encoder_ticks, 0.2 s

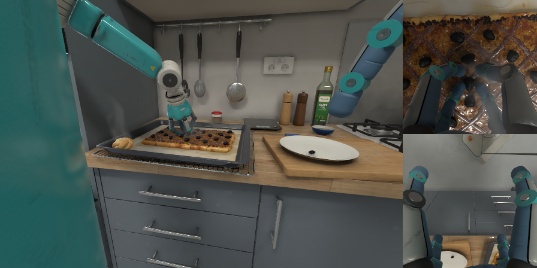R joints 99 15 -61 102 100 -100 19, 285 55 216, 0 0 -100, 0 100 0, 126, tips 0 -73 123, 72 0 123, 0 72 123, -72 0 123. L joints 78 100 -107 98 -105 41 18, 430 636 54, 36 27 -89, 93 -17 32, 24, tips 0 20 123, 17 0 123, 0 -18 122, -20 0 122. Torso joints 502. Camera 128 78 232, 53 79 -29, 83 -56 0
3171,2219,1358,3214,3182,912,2261,126,0,-73,123,72,0,123,0,72,123,-72,0,123,2939,3189,825,3160,854,2513,2258,24,0,20,123,17,0,123,0,-18,122,-20,0,122,502

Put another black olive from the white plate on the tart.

3172,2219,1358,3213,3182,912,2260,126,0,-73,123,72,0,123,0,72,123,-72,0,123,2938,3188,825,3159,854,2513,2258,37,0,23,123,23,0,123,0,-27,124,-24,0,123,502
